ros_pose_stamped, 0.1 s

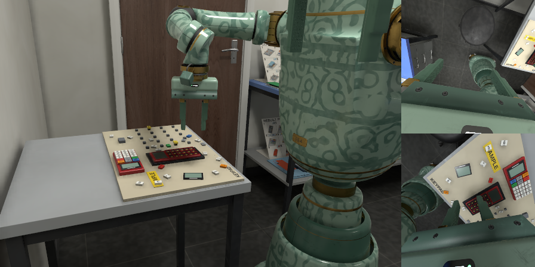R 440 -72 127, 1 0 -100, 94 -34 1, 40. L 431 344 350, 0 0 -100, 0 -100 0, 110. Base. Camera 720 652 372, -36 -87 -33, -93 38 2
right_pose: {position: {x: 0.4404, y: -0.0724, z: 0.1265}, orientation: {x: 0.820, y: 0.573, z: 0.004, w: 0.005}}
right_gripper: {position: 0.0401}
left_pose: {position: {x: 0.4309, y: 0.3444, z: 0.3499}, orientation: {x: 1.000, y: 0.001, z: -0.001, w: 0.000}}
left_gripper: {position: 0.1100}
base: {forward: 0.0000, left: 0.0000, turn_left: 0.000}

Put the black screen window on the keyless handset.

right_pose: {position: {x: 0.4399, y: -0.0722, z: 0.1294}, orientation: {x: 0.820, y: 0.573, z: 0.002, w: 0.005}}
left_pose: {position: {x: 0.4314, y: 0.3446, z: 0.3495}, orientation: {x: 1.000, y: 0.001, z: -0.001, w: 0.000}}
base: {forward: 0.0000, left: 0.0001, turn_left: 0.000}
